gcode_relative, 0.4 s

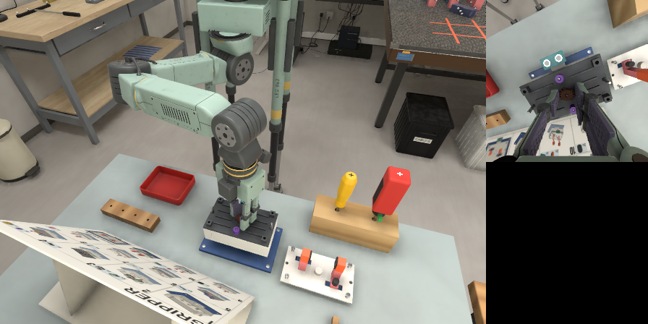R 710 175 112, 0 0 -100, 43 90 0, 28. Base. Camera 1063 290 631, -69 -21 -70, -28 96 -2

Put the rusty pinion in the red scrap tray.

G91 G1 X0.0 Y0.0 Z0.0 A0.0 B0.0 C0.0 S12.2
